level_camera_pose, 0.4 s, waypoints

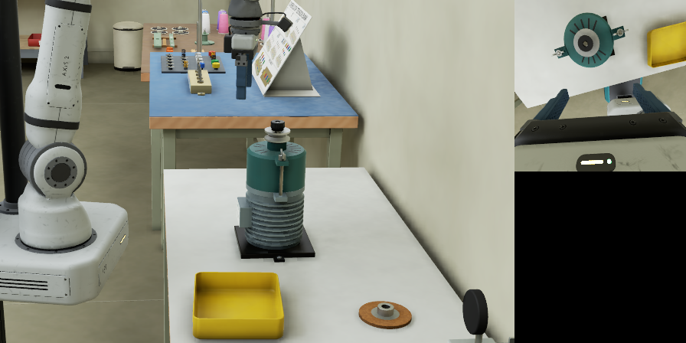R -16 434 1842, 0 100 0, -9 0 -100, 110. Base. Camera 1531, 1 32 95, 100 -3 0
R496608710500600500491500400110 B500500500

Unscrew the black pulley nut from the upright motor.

B504498514
